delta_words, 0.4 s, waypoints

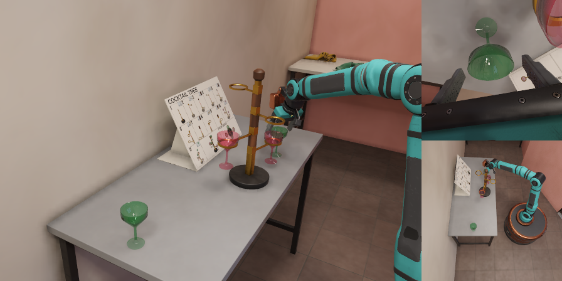R 310 587 1415, -18 90 40, -91 0 -42, 100. Camera 707, 2 42 91, 100 -4 0

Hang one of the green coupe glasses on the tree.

R left 1 down 8 away 4 tipaway 0
